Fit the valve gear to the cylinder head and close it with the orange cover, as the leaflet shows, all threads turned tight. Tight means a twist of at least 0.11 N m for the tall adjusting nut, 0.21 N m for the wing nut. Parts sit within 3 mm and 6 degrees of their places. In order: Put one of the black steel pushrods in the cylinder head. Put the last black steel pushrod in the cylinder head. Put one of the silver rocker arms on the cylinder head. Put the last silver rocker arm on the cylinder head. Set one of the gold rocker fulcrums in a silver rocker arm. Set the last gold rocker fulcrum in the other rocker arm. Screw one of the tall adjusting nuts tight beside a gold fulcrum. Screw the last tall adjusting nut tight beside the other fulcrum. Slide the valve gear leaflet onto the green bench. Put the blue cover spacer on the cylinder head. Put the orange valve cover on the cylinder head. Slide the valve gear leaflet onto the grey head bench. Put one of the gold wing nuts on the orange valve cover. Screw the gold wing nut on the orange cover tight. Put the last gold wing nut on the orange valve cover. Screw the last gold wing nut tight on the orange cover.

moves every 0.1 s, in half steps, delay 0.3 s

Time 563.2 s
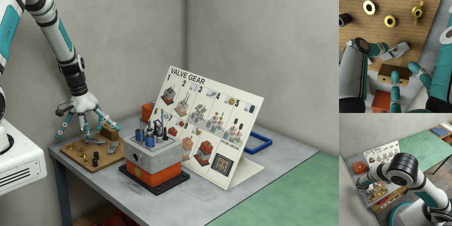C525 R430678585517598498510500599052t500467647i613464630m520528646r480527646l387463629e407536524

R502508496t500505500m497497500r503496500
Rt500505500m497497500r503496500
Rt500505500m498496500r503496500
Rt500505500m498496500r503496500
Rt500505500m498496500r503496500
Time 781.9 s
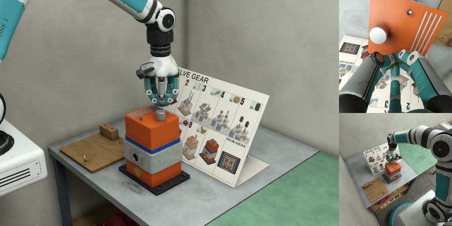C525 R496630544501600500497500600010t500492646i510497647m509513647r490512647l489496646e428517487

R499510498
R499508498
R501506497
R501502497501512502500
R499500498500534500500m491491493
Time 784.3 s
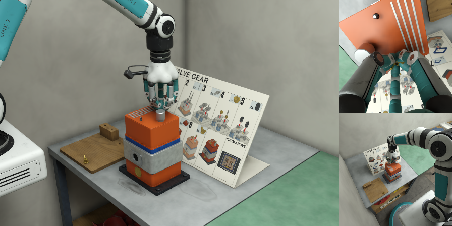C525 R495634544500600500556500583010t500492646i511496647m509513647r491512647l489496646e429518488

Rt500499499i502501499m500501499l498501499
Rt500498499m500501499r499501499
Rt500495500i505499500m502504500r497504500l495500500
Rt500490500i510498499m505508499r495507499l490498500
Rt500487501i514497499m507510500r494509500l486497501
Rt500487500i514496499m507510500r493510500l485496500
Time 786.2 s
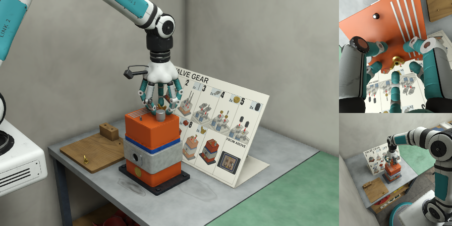C525 R495634544500600500556500583057t500464646i534489646m522530647r479530647l466489647e429518488

R502492508502468499500
R501496513500452500500
R494502517498442501500
R489504521500440500500
R485504518500446500500
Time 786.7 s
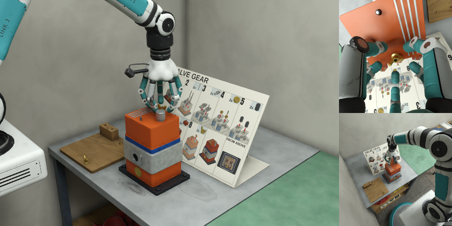C525 R496633545500600500550499586056t500464646i534489646m521529647r479529647l466489647e429518488

R482502520500456500500
R475500529500468500500
R482500536500476500500
R500498535502478499500
R520498525503478501500
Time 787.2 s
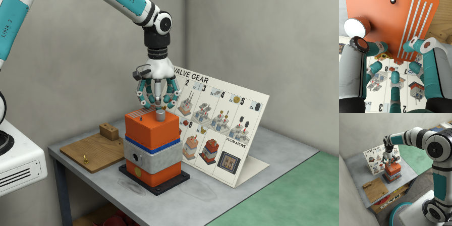C525 R493634550500600500501500600056t500464646i534489646m521529647r479529647l466489647e429519491

R530498508501478502500
R531498486500478500500t500502500
R522500463502478499500
R504500453502478499500
R485498451500478500500t500497501
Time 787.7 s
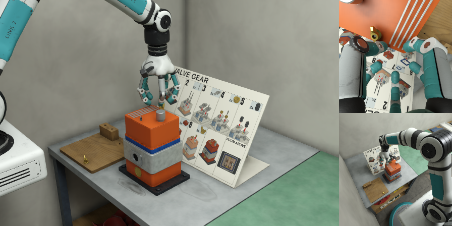C525 R493634559500600500477500597056t500464647i534489646m521529647r479529647l466489647e431523495

R467498464500476500500t500496501
R455500483500476500500t500496501
R453500503500478500500t500497501
R461498524500478500500
R477498532498478501500t500502499
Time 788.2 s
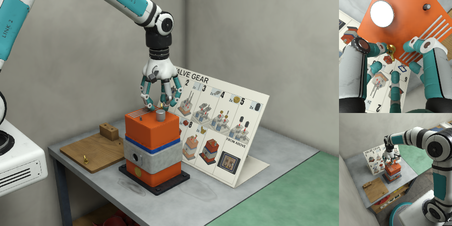C525 R494634549500600500454500589055t500465647i534489646m521529647r479529647l466489647e429519490

R500500535500478500500
R520500525501484502500t500505498
R536498509t500504499
R541498487502498499500t500502499
R534498468
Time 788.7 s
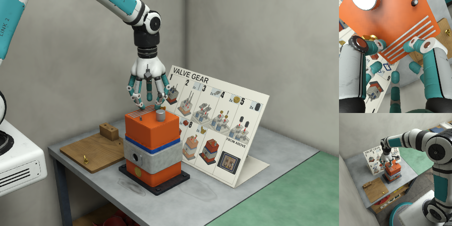C525 R486634555500600500436501577058t500461647i534489646m521529647r479529647l466489647e426519492

R515498458t500498501
R493498457t500496502
R473498467t500495502
R460500484
R459500506t500498501
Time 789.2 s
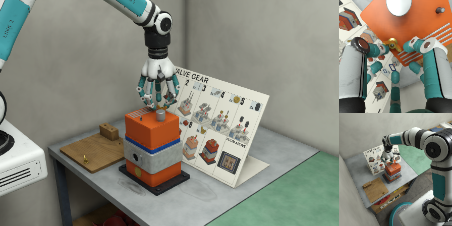C525 R494634552500600500434500575054t500468645i534489646m521529647r479529647l466489647e429520491

R467498527t500501500
R485498537
R505498539t500504499
R524498528t500505498
R539498511t500505499
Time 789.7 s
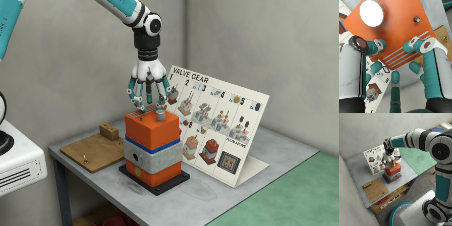C525 R486634550501600500434500575059t500459648i534489646m521529647r479529647l466489647e425517489

R542500489t500502499
R533500469
R514498457
R492498456t500496501
R484498465t500495502
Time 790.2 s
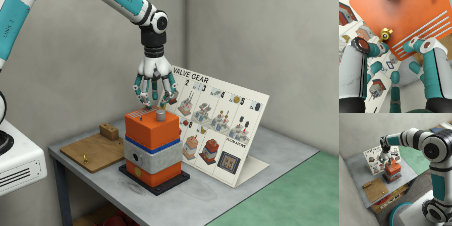C525 R492635556500600500434500575054t500468646i534489646m521529647r479529647l466489647e429521493

Rt500495502
hold
hold
hold
R480498498
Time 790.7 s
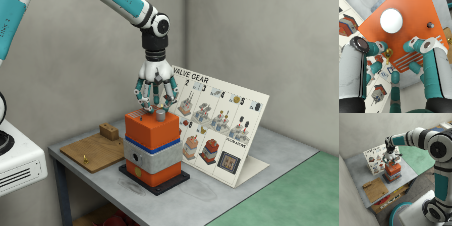C525 R492634548501600501434500575057t500463647i534489646m521529647r479529647l466489647e428518489

R463498501t500501499
R461498517
R475498532t500504499
R495500538t500505499
R516500535t500506499
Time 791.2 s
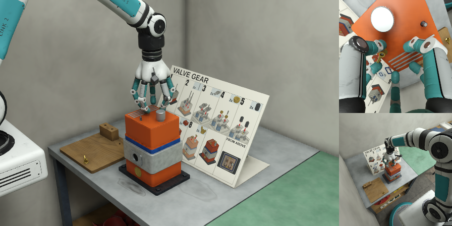C525 R488635548500600500434500575059t500460648i534489646m521529647r479529647l466489647e425517488

R533498520t500505498
R540498501t500503499
R535498477
R526498461t500498501
R504500456t500496501
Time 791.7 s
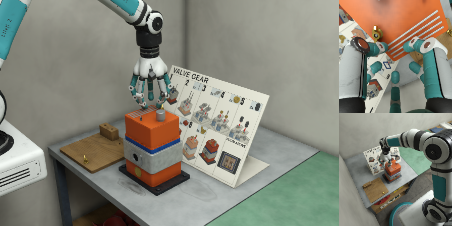C525 R487635556500600500434500575055t500465646i534489646m521529647r479529647l466489647e428520493

R484500458t500494502
R467498473t500494502
R457498491t500496501
R463500508
R478500518
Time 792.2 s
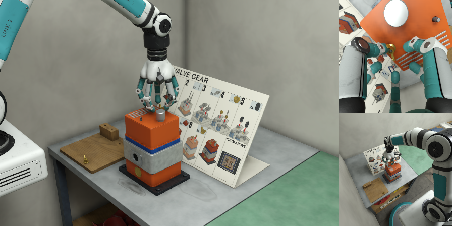C525 R493635549501600501434500575055t500466646i534489646m521529647r479529647l466489647e428518489

R495498522t500503499
R504498523500504500500t500505499
R512498521500524500500t500506499
R521498520500546500500t500506499
R527498518502556499500t500506499
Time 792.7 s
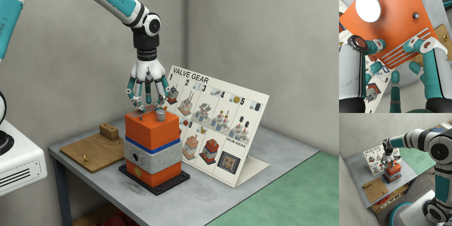C525 R486635551500600500434500575059t500459647i534489646m521529647r479529647l466489647e425517490

R531498516502562499500
R543496514502580499500t500506499
R556498511502596499500t500506498
R560498499503598498500
R561496489502592496500t500506498
